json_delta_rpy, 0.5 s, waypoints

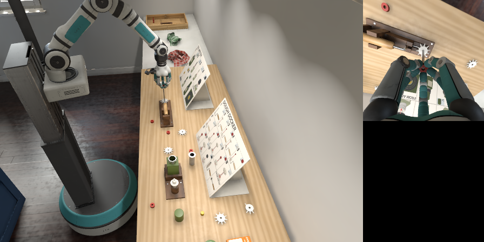R 601 33 162, 0 0 -100, 75 66 0, 16, tips 0 -16 146, 16 -5 146, 9 13 145, -9 12 145, -16 -5 146. Base. Camera 271 -1272 1059, 24 70 -67, 94 -34 -2

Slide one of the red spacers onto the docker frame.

{"arm": {"position": {"x": -0.3, "y": -0.2, "z": -18.6}, "grip": 0.01, "thumb": {"thumb_x": 0.0, "thumb_y": 7.2, "thumb_z": -3.7}, "index": {"index_x": -13.0, "index_y": 2.0, "index_z": -7.0}, "middle": {"middle_x": -5.0, "middle_y": -7.0, "middle_z": -4.0}, "ring": {"ring_x": 7.0, "ring_y": -8.0, "ring_z": -5.9}, "little": {"little_x": 11.9, "little_y": 1.4, "little_z": -6.0}}}
